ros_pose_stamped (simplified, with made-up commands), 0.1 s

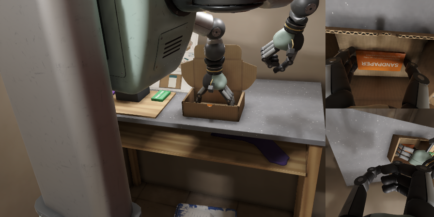R 632 -162 201, 13 32 -94, -43 87 23, 0, tips 0 -1 145, 23 11 109, 0 11 108, -23 11 108. L 604 59 21, 1 2 -100, -22 98 2, 114, tips 0 68 145, 23 -63 147, 0 -63 147, -23 -63 147. Base. Camera -403 -446 594, 71 54 -45, 56 -82 -9
right_pose: {position: {x: 0.6324, y: -0.1618, z: 0.2007}, orientation: {x: -0.210, y: 0.962, z: 0.142, w: 0.101}}
right_gripper: {position: 0.0000}
right_thumb: {thumb_x: 0.0000, thumb_y: -0.0006, thumb_z: 0.1454}
right_index: {index_x: 0.0230, index_y: 0.0108, index_z: 0.1086}
right_middle: {middle_x: 0.0000, middle_y: 0.0107, middle_z: 0.1085}
right_ring: {ring_x: -0.0230, ring_y: 0.0113, ring_z: 0.1084}
left_pose: {position: {x: 0.6038, y: 0.0587, z: 0.0212}, orientation: {x: -0.109, y: 0.994, z: 0.009, w: 0.007}}
left_gripper: {position: 0.1140}
left_thumb: {thumb_x: 0.0000, thumb_y: 0.0683, thumb_z: 0.1453}
left_index: {index_x: 0.0230, index_y: -0.0635, index_z: 0.1466}
left_middle: {middle_x: 0.0000, middle_y: -0.0634, middle_z: 0.1467}
left_ring: {ring_x: -0.0230, ring_y: -0.0633, ring_z: 0.1472}
base: {forward: 0.0000, left: 0.0000, turn_left: 0.000}

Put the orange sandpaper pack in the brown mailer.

right_pose: {position: {x: 0.6323, y: -0.1619, z: 0.2007}, orientation: {x: -0.211, y: 0.962, z: 0.141, w: 0.101}}
right_thumb: {thumb_x: 0.0000, thumb_y: -0.0006, thumb_z: 0.1452}
right_middle: {middle_x: 0.0000, middle_y: 0.0106, middle_z: 0.1086}
right_ring: {ring_x: -0.0230, ring_y: 0.0109, ring_z: 0.1087}
left_pose: {position: {x: 0.6038, y: 0.0588, z: 0.0212}, orientation: {x: -0.109, y: 0.994, z: 0.009, w: 0.007}}
left_gripper: {position: 0.1205}
left_thumb: {thumb_x: 0.0000, thumb_y: 0.0733, thumb_z: 0.1453}
left_index: {index_x: 0.0230, index_y: -0.0685, index_z: 0.1466}
left_middle: {middle_x: 0.0000, middle_y: -0.0684, middle_z: 0.1467}
left_ring: {ring_x: -0.0230, ring_y: -0.0683, ring_z: 0.1472}
